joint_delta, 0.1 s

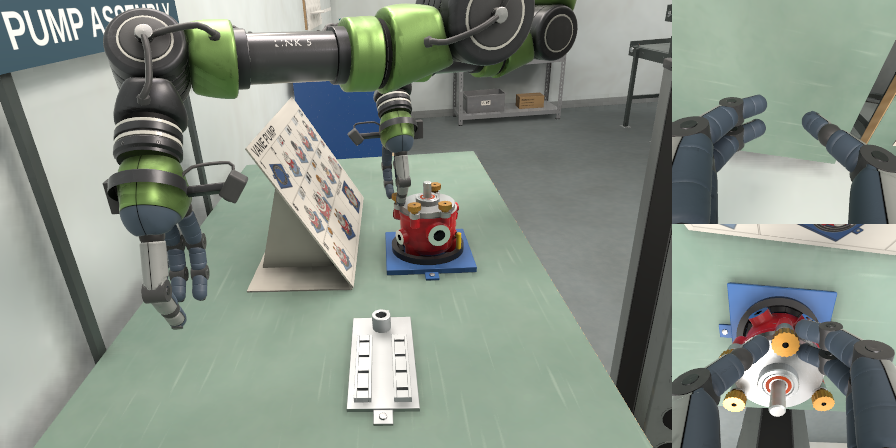R joints -36 7 87 38 -83 105, 409 98 977, 1 -1 -100, 34 -94 1, 22, tips 0 -21 145, 12 18 146, -12 18 146. L joints 31 33 62 -39 -84 -105, 560 586 1053, 0 0 -100, -27 96 0, 30, tips 0 24 145, 12 -23 147, -12 -23 146. Torso joints 842. Base. Camera 280 959 1319, 26 -87 -41, -97 -24 -9

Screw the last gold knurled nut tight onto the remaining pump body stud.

R500569411506289209494t500503501i500497500m500496500 L500499502500499499500t500500500i500500500m500500500 B500500500
